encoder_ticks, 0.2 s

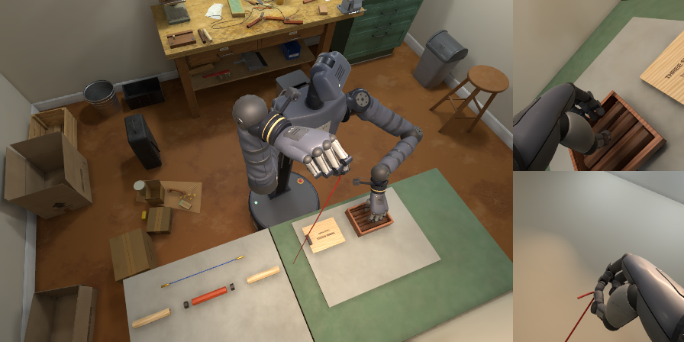R joints 123 28 -10 63 49 -94 -3, 498 -320 1705, 77 28 -57, 54 20 82, 0, tips 17 41 107, 19 51 108, 6 45 63, -10 43 56, -22 42 51. L joints 57 45 -72 125 38 -75 54, 473 99 954, 0 0 -100, -93 38 0, 26, tips 15 -26 124, 21 -68 125, 4 -68 125, -13 -68 122, -28 -70 109. Torso joints 743. Base. Camera 647 -580 2170, -44 23 -87, 47 88 0
3452,2364,1934,2761,2604,982,2018,0,17,41,107,19,51,108,6,45,63,-10,43,56,-22,42,51,2695,2557,1234,3466,2480,1190,2664,26,15,-26,124,21,-68,125,4,-68,125,-13,-68,122,-28,-70,109,743,0,0,2048

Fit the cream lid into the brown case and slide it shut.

3452,2364,1934,2760,2604,982,2017,0,21,63,91,23,33,93,6,45,63,-10,44,55,-22,42,51,2709,2511,1218,3443,2510,1224,2584,27,15,-26,124,21,-68,125,4,-68,125,-13,-68,122,-27,-70,109,743,0,0,2048
